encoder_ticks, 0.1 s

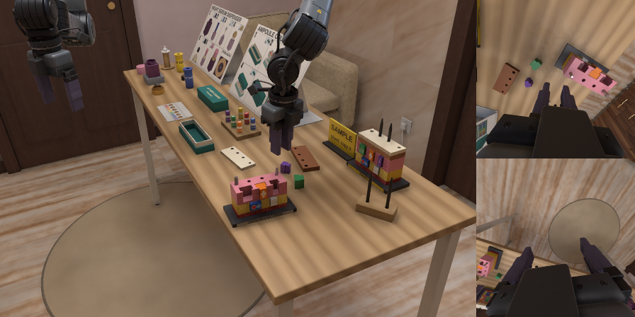R joints 12 -7 -42 100 8 -114 35, 390 43 1110, 0 0 -100, 0 -100 0, 94. L joints -55 44 28 109 -65 -32 139, 127 492 969, -1 -4 -100, 94 -34 0, 25. Torso joints 679. Base. Camera 937 906 1481, -71 -48 -51, -53 84 -5
2189,1970,1569,3188,2143,749,2444,94,1420,2549,2367,3289,1309,1682,3631,25,679,0,0,2048

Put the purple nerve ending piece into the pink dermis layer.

2191,1970,1568,3188,2143,748,2445,94,1400,2402,2403,3278,1360,1622,3556,25,678,0,0,2048
